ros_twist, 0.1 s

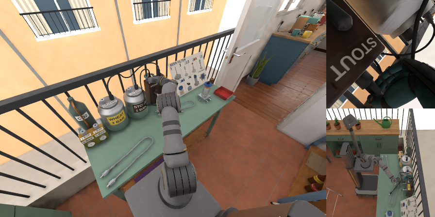R 685 -289 1016, 94 -34 0, 34 94 0, 20, tips 14 22 104, 17 55 105, 4 54 105. Base. Camera 3 109 1490, 54 -42 -73, -61 -79 0

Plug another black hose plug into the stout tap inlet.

twist: {linear: {x: 0.000, y: 0.000, z: 0.000}, angular: {x: 0.00, y: 0.00, z: 0.00}}
gripper: {position: 0.032}
thumb: {thumb_x: 0.000, thumb_y: 0.016, thumb_z: 0.002}
index: {index_x: 0.002, index_y: -0.010, index_z: 0.000}
middle: {middle_x: -0.010, middle_y: -0.010, middle_z: 0.002}
cmd_vel: {linear: {x: 0.000, y: 0.000}, angular: {z: 0.00}}
